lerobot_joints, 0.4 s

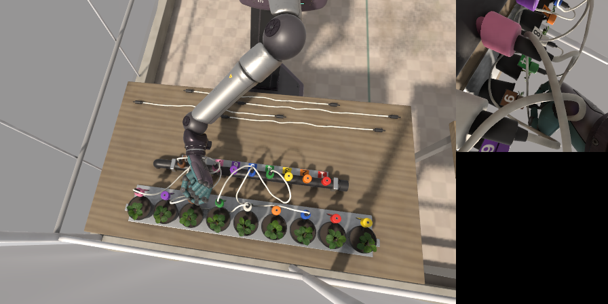R joints -7 92 -48 69 -5 -68 -26, 783 -172 127, 86 -44 -24, 48 87 12, 0, tips 13 39 105, 18 59 108, 7 45 63, -10 43 56, -22 42 51. Torso joints 798. Base. Camera 865 16 909, -30 -11 -95, -15 99 -7
{"j1.pos": -7.4, "j2.pos": 92.3, "j3.pos": -48.4, "j4.pos": 69.3, "j5.pos": -5.4, "j6.pos": -68.2, "j7.pos": -25.7, "grip.pos": 0, "thumb_x.pos": 12.6, "thumb_y.pos": 38.8, "thumb_z.pos": 104.9, "index_x.pos": 18.2, "index_y.pos": 58.6, "index_z.pos": 108.1, "middle_x.pos": 6.6, "middle_y.pos": 45.1, "middle_z.pos": 62.6, "ring_x.pos": -10.1, "ring_y.pos": 43.0, "ring_z.pos": 55.6, "little_x.pos": -21.9, "little_y.pos": 42.1, "little_z.pos": 50.6, "t1.pos": 798.2, "forward.pos": 0.0, "left.pos": 0.0, "turn_left.pos": 0.0}

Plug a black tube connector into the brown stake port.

{"j1.pos": 3.1, "j2.pos": 98.8, "j3.pos": -52.9, "j4.pos": 54.7, "j5.pos": -17.1, "j6.pos": -81.5, "j7.pos": -19.1, "grip.pos": 0, "thumb_x.pos": 22.0, "thumb_y.pos": 65.1, "thumb_z.pos": 83.8, "index_x.pos": 25.5, "index_y.pos": 29.6, "index_z.pos": 84.4, "middle_x.pos": 6.6, "middle_y.pos": 45.0, "middle_z.pos": 62.2, "ring_x.pos": -10.2, "ring_y.pos": 43.0, "ring_z.pos": 55.4, "little_x.pos": -22.1, "little_y.pos": 42.0, "little_z.pos": 50.9, "t1.pos": 797.3, "forward.pos": 0.0, "left.pos": 0.0, "turn_left.pos": 0.0}
